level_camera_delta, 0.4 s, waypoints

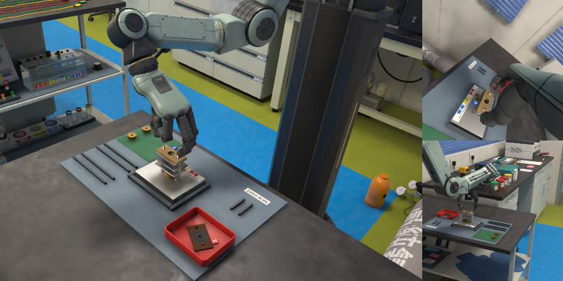R -55 510 755, 0 100 0, 73 0 -69, 72, tips 20 10 149, 31 101 150, 8 102 150, -13 48 80. Base. Camera 641, 4 56 83, 100 -8 0

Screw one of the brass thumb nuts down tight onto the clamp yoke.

R453497569500515500470t500516500i500486500m500486500r500500500 B500500500
